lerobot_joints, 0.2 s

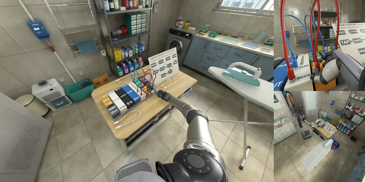R joints 48 52 107 52 18 -30 -68, 635 -286 848, 42 77 -47, 91 -33 27, 13, tips 15 21 90, 14 58 92, 6 37 61, -8 34 54. Torso joints 792. Base. Head -18 48. Camera 126 -27 1464, 64 -21 -74, -31 -95 0
{"j1.pos": 48.0, "j2.pos": 51.8, "j3.pos": 106.7, "j4.pos": 52.0, "j5.pos": 18.4, "j6.pos": -29.6, "j7.pos": -68.3, "grip.pos": 16, "thumb_x.pos": 14.9, "thumb_y.pos": 21.5, "thumb_z.pos": 90.4, "index_x.pos": 14.1, "index_y.pos": 57.5, "index_z.pos": 91.7, "middle_x.pos": 5.7, "middle_y.pos": 36.7, "middle_z.pos": 61.1, "ring_x.pos": -8.2, "ring_y.pos": 34.1, "ring_z.pos": 54.0, "t1.pos": 792.3, "forward.pos": 0.0, "left.pos": 0.0, "turn_left.pos": 0.0, "pan.pos": -18.0, "tilt.pos": 47.9}

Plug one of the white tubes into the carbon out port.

{"j1.pos": 48.5, "j2.pos": 54.2, "j3.pos": 106.0, "j4.pos": 52.8, "j5.pos": 18.1, "j6.pos": -30.9, "j7.pos": -66.8, "grip.pos": 17, "thumb_x.pos": 14.3, "thumb_y.pos": 20.7, "thumb_z.pos": 90.2, "index_x.pos": 14.2, "index_y.pos": 58.3, "index_z.pos": 91.6, "middle_x.pos": 5.2, "middle_y.pos": 36.7, "middle_z.pos": 61.6, "ring_x.pos": -8.2, "ring_y.pos": 33.8, "ring_z.pos": 55.1, "t1.pos": 792.3, "forward.pos": 0.1, "left.pos": -0.1, "turn_left.pos": 0.0, "pan.pos": -18.1, "tilt.pos": 47.9}
